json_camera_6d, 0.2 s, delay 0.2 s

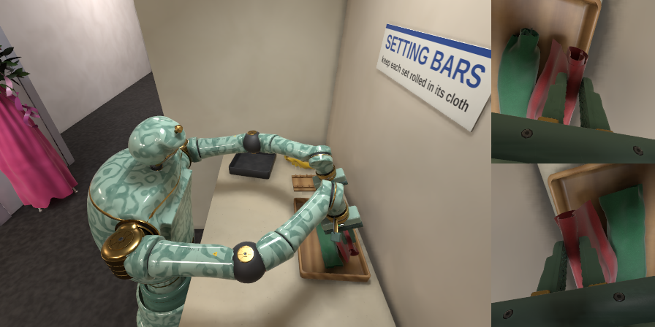R 331 242 780, 46 74 49, -88 32 35, 16. L 351 134 935, 46 74 49, 88 -33 -33, 16. Base. Camera 786, -5 -82 -57
{"right": {"position": [0.331, 0.242, 0.780], "rotation": [-0.098, 0.595, -0.797, -0.880, 0.322, 0.349], "gripper": 0.016}, "left": {"position": [0.351, 0.134, 0.935], "rotation": [0.087, -0.582, 0.809, 0.884, -0.328, -0.332], "gripper": 0.016}, "base": [0.000, 0.000, 0.000]}

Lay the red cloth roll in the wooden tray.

{"right": {"position": [0.363, 0.264, 0.792], "rotation": [-0.096, 0.590, -0.802, -0.856, 0.362, 0.368], "gripper": 0.009}, "left": {"position": [0.383, 0.156, 0.950], "rotation": [0.089, -0.583, 0.808, 0.861, -0.363, -0.356], "gripper": 0.010}, "base": [0.000, 0.000, 0.000]}
